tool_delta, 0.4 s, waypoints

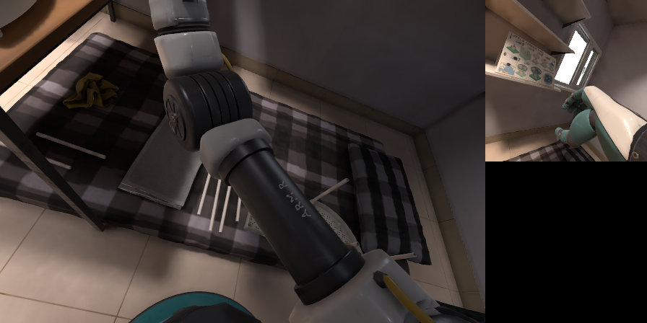R 73 49 541, 36 71 60, 64 -66 40, 40, tips 15 19 124, 21 74 126, 4 75 126, -13 75 122, -28 77 109. Base. Head -36 35. Camera 1020, 26 83 50, 96 -30 0

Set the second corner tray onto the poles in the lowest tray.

R500500500500500500499t500500500i500500500m500500500r500500500l500500500 B501502641
